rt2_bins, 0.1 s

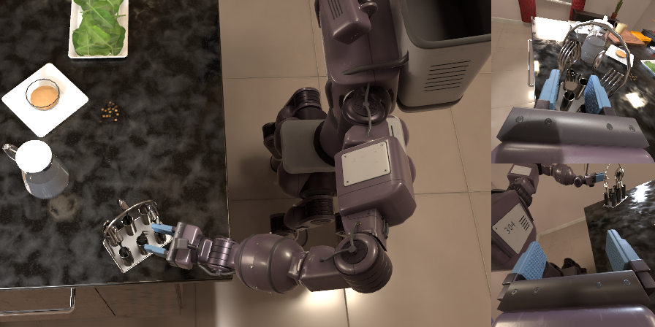R 448 -244 1160, -3 100 -7, 98 1 -21, 94. L 631 457 1065, 93 -32 -16, -32 -95 5, 41. Camera 528 898 2514, -8 -40 -91, -100 6 6

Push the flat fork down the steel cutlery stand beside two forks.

0 128 128 128 128 128 128 0 116 131 137 128 127 128 45
